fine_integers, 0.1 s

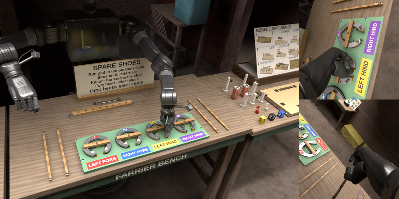R 524 -357 301, 0 1 -100, 94 35 0, 10, tips 17 29 106, 17 65 108, 7 43 74, -10 40 66, -22 39 59. L 580 226 56, 27 -25 -93, 68 -63 37, 12, tips 16 -34 125, 24 -60 125, 6 -61 125, -10 -40 66, -21 -39 60. Base. Camera 1366 -294 920, -72 37 -59, 41 91 7
52435,-35729,30079,-17943,-25720,-75,967,1732,2941,10588,1745,6495,10792,653,4321,7409,-979,4050,6590,-2164,3946,5942,58030,22612,5617,25505,11154,2171,1151,1554,-3378,12460,2390,-5992,12545,628,-6067,12496,-989,-4031,6599,-2115,-3886,5995,0,0,0

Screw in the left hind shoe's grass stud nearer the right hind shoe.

52432,-35718,30079,-17944,-25726,-65,962,1728,2947,10609,1733,6475,10798,651,4329,7428,-980,4053,6571,-2148,3945,5946,58071,22718,5517,25605,10932,2120,355,1454,-3878,12460,2390,-5492,12545,628,-5667,12496,-993,-4041,6601,-2086,-3877,5995,-1,-19,-2
